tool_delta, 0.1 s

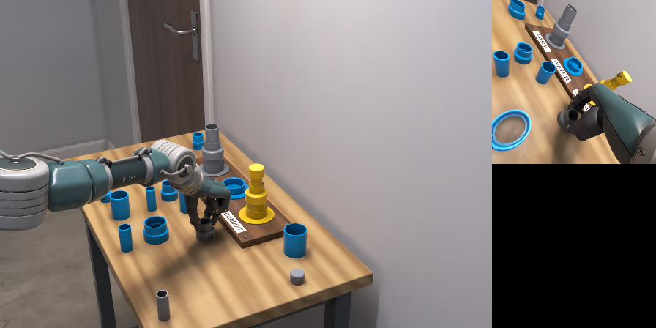R -97 756 1165, 0 100 0, 60 0 80, 20, tips 15 29 124, 24 64 125, 6 64 125, -10 40 60, -21 40 55. Base. Camera 796, -1 47 88, 100 1 0

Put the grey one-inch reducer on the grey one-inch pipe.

R501500498500500500486t500510497i499495499m500495498r500501497l500500499 B500500500
